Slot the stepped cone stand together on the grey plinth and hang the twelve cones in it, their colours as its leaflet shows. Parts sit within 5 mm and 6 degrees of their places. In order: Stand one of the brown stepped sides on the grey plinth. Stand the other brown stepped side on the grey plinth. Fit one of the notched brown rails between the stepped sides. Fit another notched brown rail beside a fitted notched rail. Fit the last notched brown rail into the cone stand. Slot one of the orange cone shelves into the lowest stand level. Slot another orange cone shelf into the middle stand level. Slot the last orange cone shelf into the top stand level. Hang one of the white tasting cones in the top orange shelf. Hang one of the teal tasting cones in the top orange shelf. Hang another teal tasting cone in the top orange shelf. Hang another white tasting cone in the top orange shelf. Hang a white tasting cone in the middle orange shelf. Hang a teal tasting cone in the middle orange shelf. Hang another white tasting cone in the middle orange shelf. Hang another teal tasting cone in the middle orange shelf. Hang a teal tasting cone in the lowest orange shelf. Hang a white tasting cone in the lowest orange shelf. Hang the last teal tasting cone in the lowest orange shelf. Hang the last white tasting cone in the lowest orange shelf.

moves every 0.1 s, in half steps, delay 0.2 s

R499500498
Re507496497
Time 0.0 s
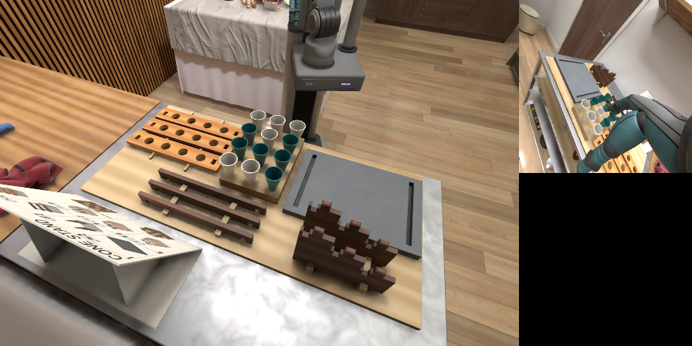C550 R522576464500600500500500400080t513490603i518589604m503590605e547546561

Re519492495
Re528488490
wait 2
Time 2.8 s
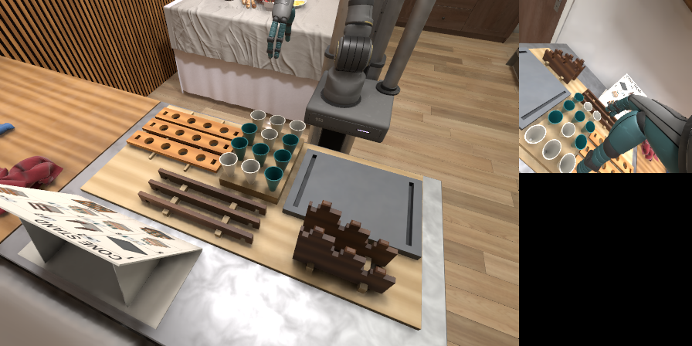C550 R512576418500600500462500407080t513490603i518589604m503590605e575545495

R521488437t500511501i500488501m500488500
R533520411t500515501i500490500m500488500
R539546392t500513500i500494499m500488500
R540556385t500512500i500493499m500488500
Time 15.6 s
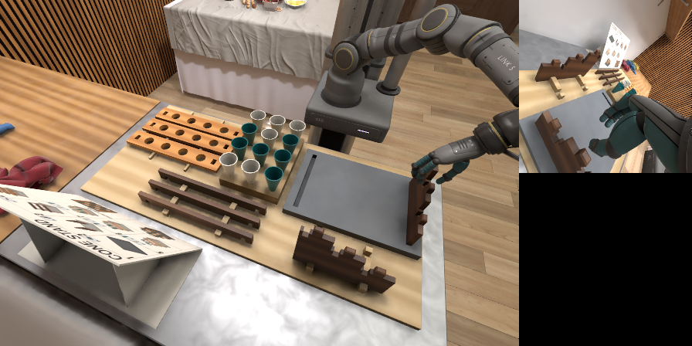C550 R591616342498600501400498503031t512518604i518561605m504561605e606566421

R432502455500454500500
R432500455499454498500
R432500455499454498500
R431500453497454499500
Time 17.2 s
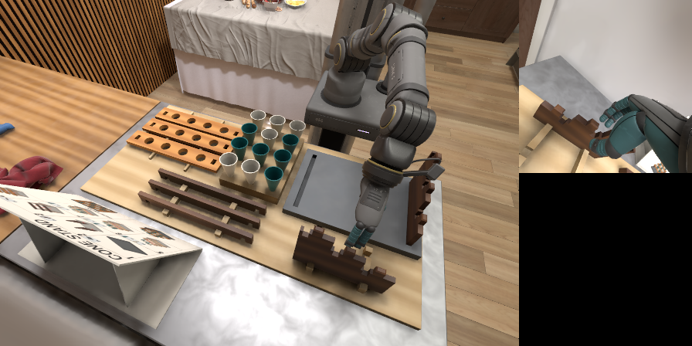C550 R544618310500600500455500411031t512518604i518561605m504561605e570567410

R492510496498494501500
hold
hold
hold
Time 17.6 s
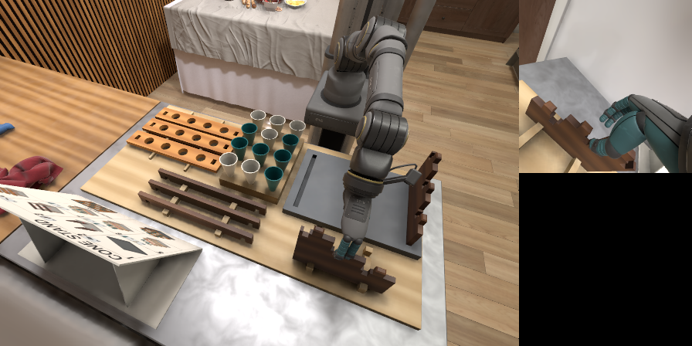C550 R540620308500600500462500408031t512518604i518561605m504561605e568569409

hold
hold
R500500500
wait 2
R500520500
R501540502
R503564501
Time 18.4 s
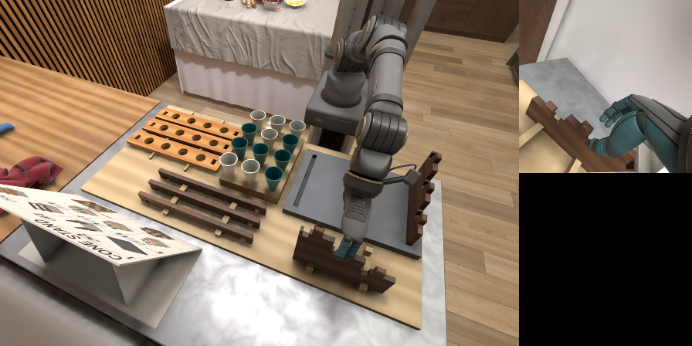C550 R541621308500600500462500408031t512518604i518561605m504561605e568569409

R502572499
R500568500502500499500
R500554500
R500532500
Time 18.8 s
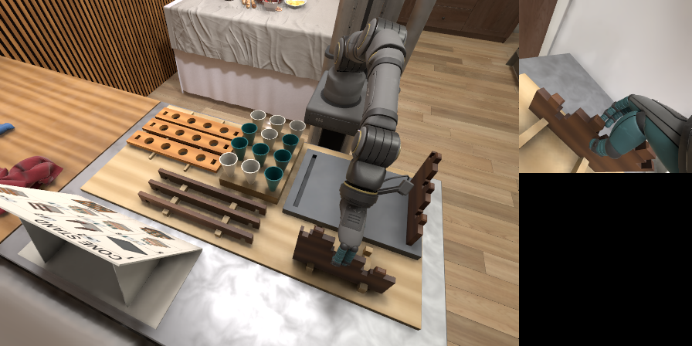C550 R541631308500600500462500408031t512518604i518561605m504561605e568571408

hold
hold
R498498501
hold
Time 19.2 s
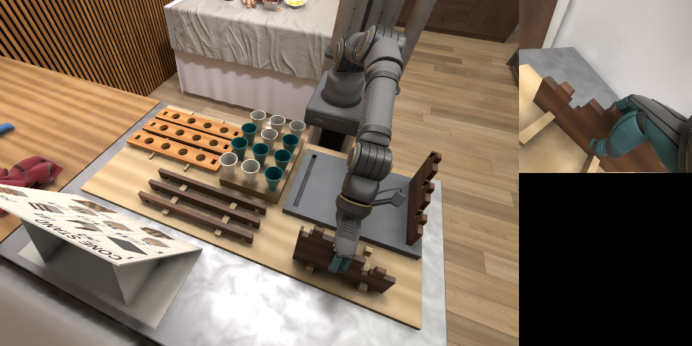C550 R541637308500600501462501408031t512518604i518561605m504561605e568573407

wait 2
Rt500509501i501495501m500495501
Rt499508501m499494501
Rt499509500i501495500m499493500
Rt501511499i500493500m500492499
Rt502511499i499493499m501492498
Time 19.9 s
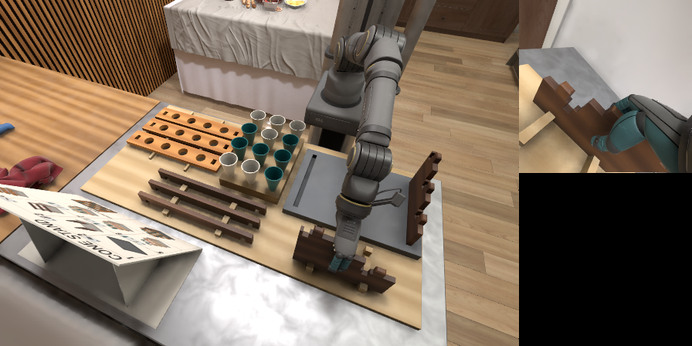C550 R541637308500600501462501408018t512525605i519556606m503556606e568573407

Ri499493499m501492498
Rt502512497i499491498m500491497
Rt502516495i499491498
Rt502517495i499490497
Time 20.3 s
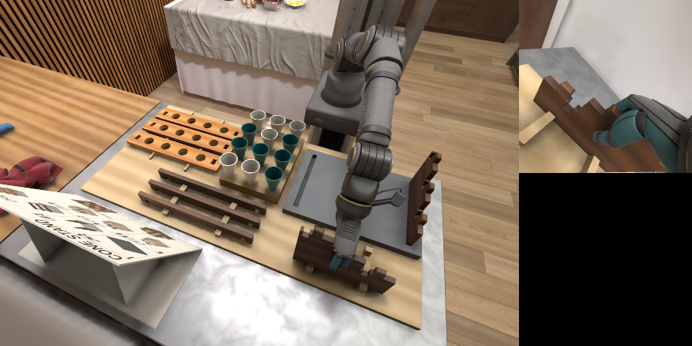C550 R541637308500600501462501408008t513530605i518551606m503550605e568573407

Rt501517495
Rt501518494
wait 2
R498474501
R500448504500502500500
R496424518498512501500
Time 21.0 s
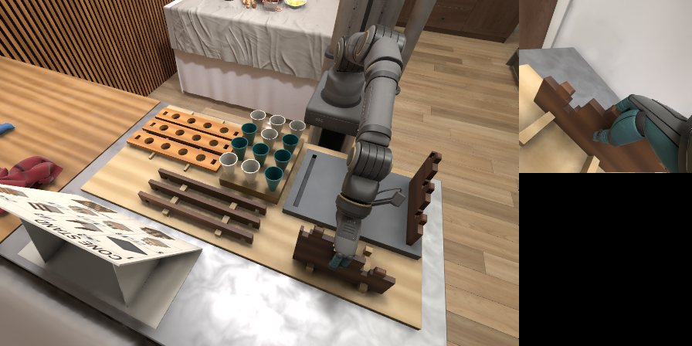C550 R541637308500600501462501408007t512531606i518550606m503550606e568573407

R495422538497524499500
R493444556497536499500
R491470567499542498500
R491490572500546500500e558458536
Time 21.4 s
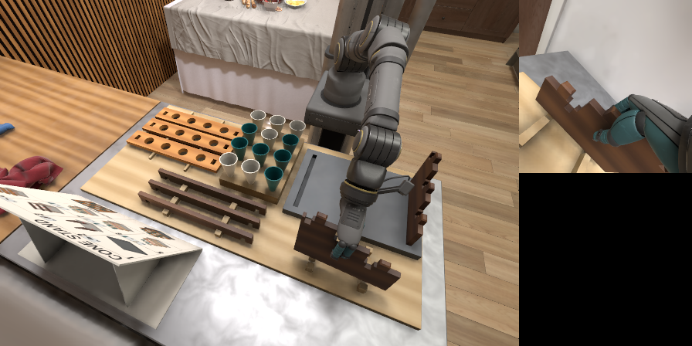C550 R541625311500600500454500411007t512531606i518550606m503550606e572564412

R491496574500548500500
R491498574498548501500
R491498574498548501500
R491500572500546500500
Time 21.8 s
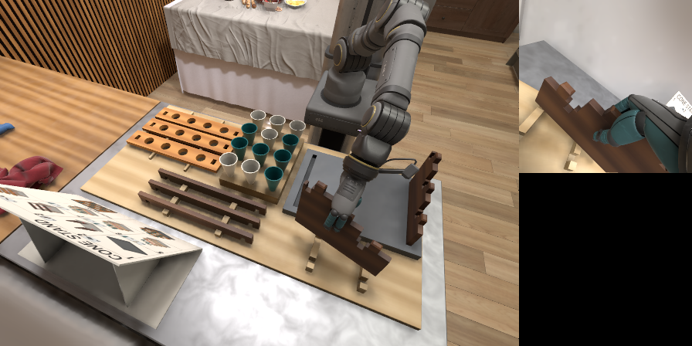C550 R540623324501600499432500427007t512531606i518550606m503550606e582557418

R491500572500546500500
R491500572500548500500
R491500574500548500500
R491500574500548500500
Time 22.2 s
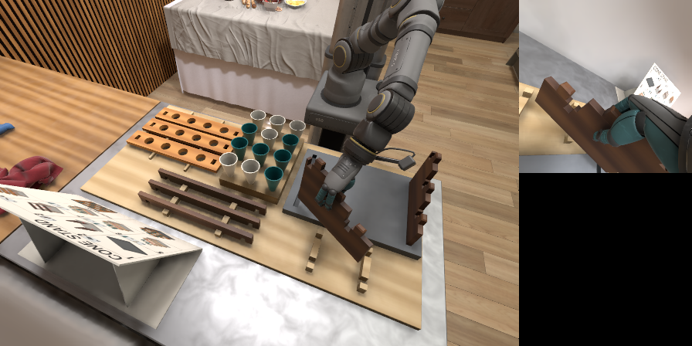C550 R538624336500600498414499449007t512531606i518550606m503550606e589554424

R491498572500546500500
R491498572498546501500
R491498572497548499500
R491500572499548498500
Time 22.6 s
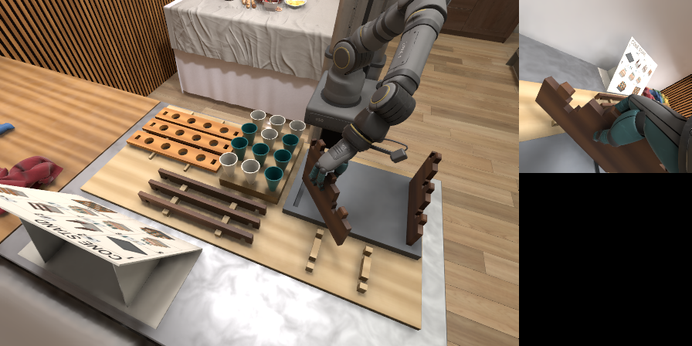C550 R537624349500600497403499476007t512531606i518550606m503550606e594552428

R491500572500548500500
R492500571500546500500
R492498571500546500500
R492500571499546498500
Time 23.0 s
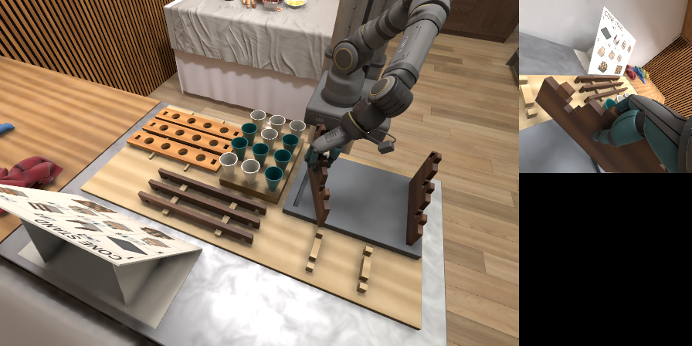C550 R536624362499600496400499505007t512531606i518550606m503550606e597551432

R491504567500544500500
R494518551500534500500
R495530532500522500500
R497526514
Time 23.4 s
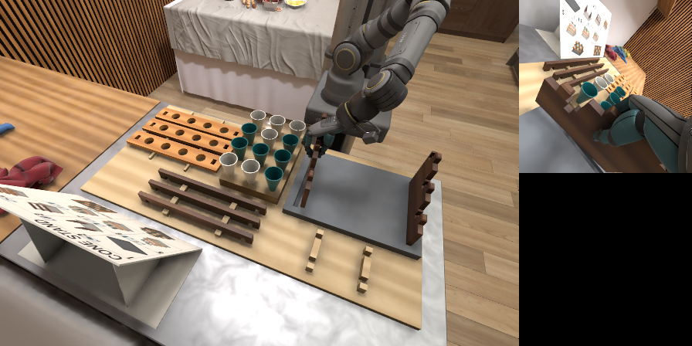C550 R535624374498600495405500532007t512531606i518550606m503550606e599551434

hold
R499502503
hold
hold
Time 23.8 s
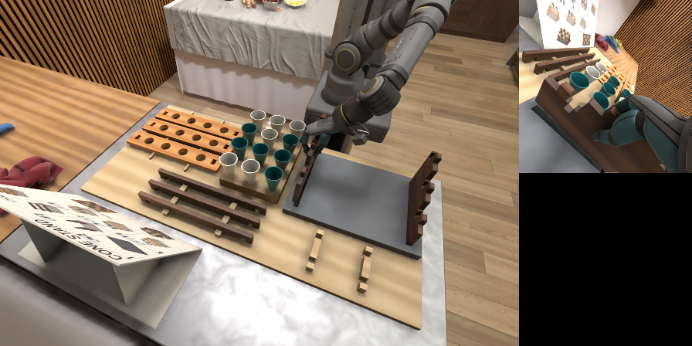C550 R534628377498600495407500538007t512531606i518550606m503550606e600552433

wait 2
R497506499499498496500
R499512496496496495500
R499518496
R499518498
R500514504500498500500
